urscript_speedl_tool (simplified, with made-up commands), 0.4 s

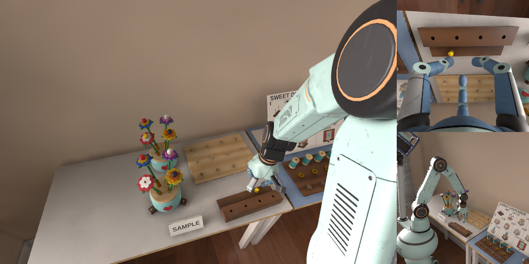R 209 620 346, -4 100 1, -98 -4 21, 40, tips 0 -28 146, 24 14 146, -24 14 147. Base. Head -16 46. Camera 1533, 0 72 70, 100 0 0

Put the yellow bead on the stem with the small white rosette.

speedl(in_tool([-0.052, -0.060, 0.108, 0.05, 0.01, -0.02]), a=5)
rq_move(183)
set_thumb([0.000, 0.000, 0.000])
set_index([0.000, 0.000, 0.000])
set_middle([0.000, 0.000, 0.000])
set_base([0.000, 0.000, 0.000])
set_head([0.00, 0.00])
